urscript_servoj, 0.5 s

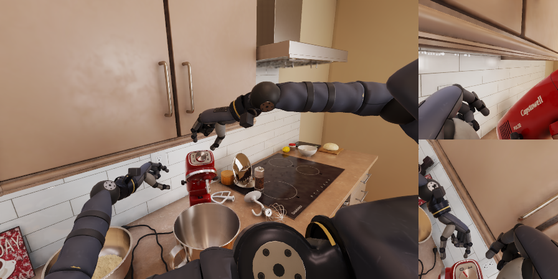R joints 125 -14 -87 75 87 -39 26, 407 346 479, 34 34 -88, 16 90 41, 26, tips 15 18 124, 15 75 125, 6 43 74, -10 40 66, -22 39 60. L joints 140 114 -124 99 130 -41 -14, 479 502 326, 52 -63 -58, -84 -22 -50, 37, tips 15 -11 124, 15 -82 125, 6 -44 74, -10 -40 66, -22 -39 60. Torso joints 813. Camera -154 283 650, 96 8 -28, 7 -100 -5
servoj([2.1838, -0.2427, -1.5101, 1.3084, 1.5214, -0.6836, 0.4567]) # right
rq_move(186) # right
set_thumb([0.015, 0.018, 0.124]) # right
set_index([0.015, 0.075, 0.125]) # right
set_middle([0.006, 0.043, 0.074]) # right
set_ring([-0.010, 0.040, 0.066]) # right
set_little([-0.022, 0.039, 0.060]) # right
servoj([2.4362, 1.9829, -2.1660, 1.7199, 2.2649, -0.7158, -0.2380]) # left
rq_move(157) # left
set_thumb([0.015, -0.011, 0.124]) # left
set_index([0.015, -0.082, 0.125]) # left
set_middle([0.006, -0.044, 0.074]) # left
set_ring([-0.010, -0.040, 0.066]) # left
set_little([-0.022, -0.039, 0.060]) # left
set_torso([0.813])

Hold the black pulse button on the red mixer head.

servoj([2.1796, -0.2453, -1.5136, 1.3082, 1.5147, -0.6801, 0.4615]) # right
set_index([0.015, 0.076, 0.125]) # right
servoj([2.4280, 1.9573, -2.2630, 1.7926, 2.2592, -0.5756, -0.2322]) # left
rq_move(187) # left
set_thumb([0.015, -0.019, 0.125]) # left
set_index([0.015, -0.074, 0.125]) # left
set_little([-0.021, -0.039, 0.060]) # left
